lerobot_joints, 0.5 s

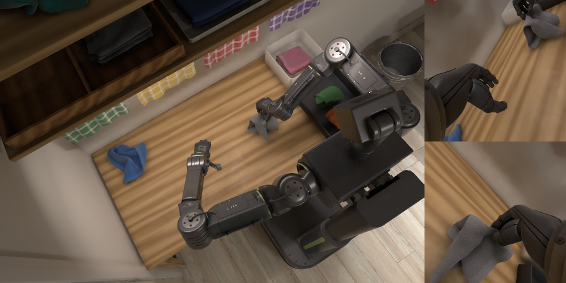R joints 89 10 -124 105 38 -68 115, 470 26 905, 1 0 -100, 100 6 1, 0, tips 12 36 103, 18 48 106, 3 48 106, -11 41 102, -23 42 92. L joints 105 85 -138 114 -98 19 174, 431 332 931, 6 -4 -100, -82 57 -7, 42, tips 12 -12 104, 18 -67 105, 3 -67 105, -10 -67 102, -23 -69 92. Torso joints 802. Base. Camera -59 452 2288, 36 -11 -93, -52 -85 -10
{"right_j1.pos": 89.3, "right_j2.pos": 9.7, "right_j3.pos": -123.9, "right_j4.pos": 104.8, "right_j5.pos": 38.0, "right_j6.pos": -67.8, "right_j7.pos": 114.8, "right_grip.pos": 0, "right_thumb_x.pos": 11.5, "right_thumb_y.pos": 36.0, "right_thumb_z.pos": 103.0, "right_index_x.pos": 18.0, "right_index_y.pos": 48.0, "right_index_z.pos": 106.2, "right_middle_x.pos": 3.1, "right_middle_y.pos": 47.7, "right_middle_z.pos": 105.8, "right_ring_x.pos": -10.7, "right_ring_y.pos": 41.0, "right_ring_z.pos": 102.2, "right_little_x.pos": -22.9, "right_little_y.pos": 41.5, "right_little_z.pos": 91.7, "left_j1.pos": 105.0, "left_j2.pos": 84.6, "left_j3.pos": -137.7, "left_j4.pos": 114.2, "left_j5.pos": -98.5, "left_j6.pos": 18.8, "left_j7.pos": 173.5, "left_grip.pos": 53, "left_thumb_x.pos": 12.3, "left_thumb_y.pos": -12.0, "left_thumb_z.pos": 104.4, "left_index_x.pos": 17.8, "left_index_y.pos": -66.8, "left_index_z.pos": 105.5, "left_middle_x.pos": 3.4, "left_middle_y.pos": -67.1, "left_middle_z.pos": 105.1, "left_ring_x.pos": -10.4, "left_ring_y.pos": -67.2, "left_ring_z.pos": 102.3, "left_little_x.pos": -23.0, "left_little_y.pos": -69.0, "left_little_z.pos": 91.6, "t1.pos": 802.4, "forward.pos": 0.0, "left.pos": 0.0, "turn_left.pos": 0.0}

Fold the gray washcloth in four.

{"right_j1.pos": 81.6, "right_j2.pos": 9.9, "right_j3.pos": -119.6, "right_j4.pos": 92.4, "right_j5.pos": 33.3, "right_j6.pos": -64.5, "right_j7.pos": 107.4, "right_grip.pos": 0, "right_thumb_x.pos": 16.8, "right_thumb_y.pos": 63.1, "right_thumb_z.pos": 87.5, "right_index_x.pos": 16.3, "right_index_y.pos": 26.8, "right_index_z.pos": 96.2, "right_middle_x.pos": 4.4, "right_middle_y.pos": 37.9, "right_middle_z.pos": 100.4, "right_ring_x.pos": -10.4, "right_ring_y.pos": 40.2, "right_ring_z.pos": 102.6, "right_little_x.pos": -22.9, "right_little_y.pos": 41.5, "right_little_z.pos": 91.7, "left_j1.pos": 105.1, "left_j2.pos": 84.6, "left_j3.pos": -137.7, "left_j4.pos": 114.2, "left_j5.pos": -98.3, "left_j6.pos": 18.9, "left_j7.pos": 173.4, "left_grip.pos": 53, "left_thumb_x.pos": 12.4, "left_thumb_y.pos": -11.7, "left_thumb_z.pos": 104.5, "left_index_x.pos": 17.8, "left_index_y.pos": -66.9, "left_index_z.pos": 105.7, "left_middle_x.pos": 3.3, "left_middle_y.pos": -67.2, "left_middle_z.pos": 105.1, "left_ring_x.pos": -10.5, "left_ring_y.pos": -67.7, "left_ring_z.pos": 102.3, "left_little_x.pos": -23.1, "left_little_y.pos": -69.0, "left_little_z.pos": 91.4, "t1.pos": 802.3, "forward.pos": 0.0, "left.pos": 0.0, "turn_left.pos": 0.0}
